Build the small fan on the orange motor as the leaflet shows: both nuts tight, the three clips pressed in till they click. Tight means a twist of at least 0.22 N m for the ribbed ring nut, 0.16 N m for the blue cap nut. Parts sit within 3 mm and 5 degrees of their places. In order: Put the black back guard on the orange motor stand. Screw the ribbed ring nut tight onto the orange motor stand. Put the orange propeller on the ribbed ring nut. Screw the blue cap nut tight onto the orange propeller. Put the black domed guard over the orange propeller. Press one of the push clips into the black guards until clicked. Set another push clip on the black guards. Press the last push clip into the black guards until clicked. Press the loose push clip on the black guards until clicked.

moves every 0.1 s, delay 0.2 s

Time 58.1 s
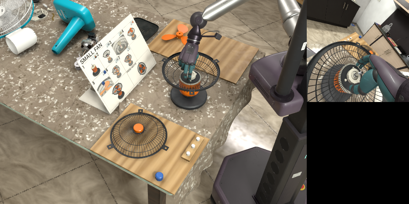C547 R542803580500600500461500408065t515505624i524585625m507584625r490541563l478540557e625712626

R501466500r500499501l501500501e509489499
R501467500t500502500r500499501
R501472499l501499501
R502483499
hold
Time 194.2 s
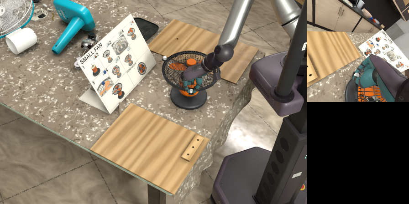C547 R539797544500600501400500507002t516534624i516557625m507545563r490543556l478541551e599680594

R502503500
R502500500
R502498500
R502496500499500500500
hold
R501496500t502521492i503482493l500501499
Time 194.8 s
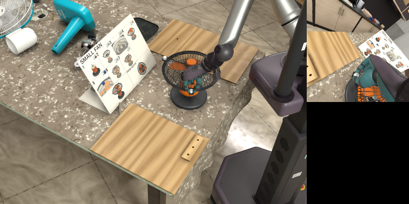C547 R539797544500600501400500507002t516534625i516557625m507545563r490543556l478541551e599679594

Rt503523491i504479492
Rt503526490i504477490
R501497499t503528488i503474488
Rt504528487i498478488
Rt504527488i502476487
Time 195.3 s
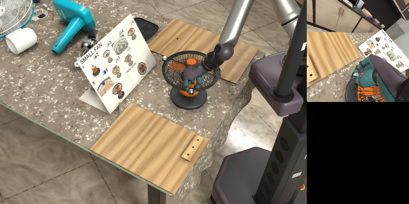C547 R540797544500600499400500507000t516535625i523555625m507545563r490543556l478542550e600678594

Rt503521492i503481492
R501498504t501507498i501493498
R501499504501501500500t500499500i500501500
Rt501497500i501503500
Rt500496500i500504500
